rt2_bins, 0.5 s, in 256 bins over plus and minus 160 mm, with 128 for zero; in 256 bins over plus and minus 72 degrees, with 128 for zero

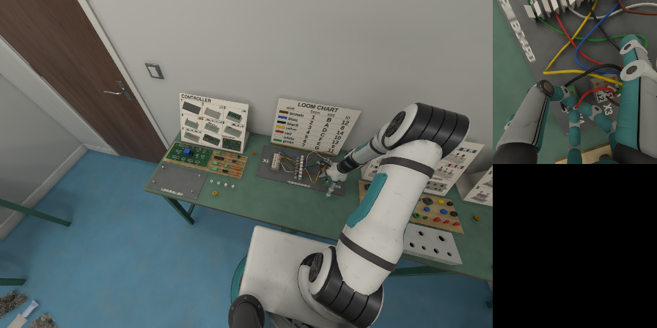R 580 -107 896, 13 11 -99, 31 -95 -6, 3, tips 0 -9 131, 99 -32 140, 6 8 132, -6 8 132, -105 -34 136. Base. Camera 11 204 1760, 53 14 -83, 25 -97 0

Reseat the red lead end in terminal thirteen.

0 128 128 128 128 128 128 226 128 122 130 133 127 123 131 132 129 126 131 129 124 127 125 128 128 128
